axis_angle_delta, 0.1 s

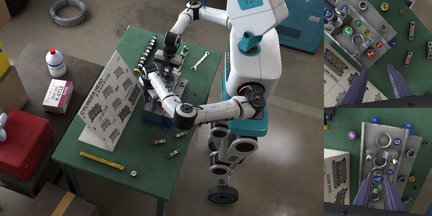R 426 -61 948, 7 23 -97, -96 26 0, 26. L 485 116 971, 0 1 -100, -62 78 1, 50. Base. Camera 401 1168 2517, 1 -56 -83, -100 -8 4

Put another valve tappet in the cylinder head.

right position: 0.0 0.0 -0.8; gripper: 0.0
left position: 0.0 0.0 0.0
base: 0.0 0.0 0.0
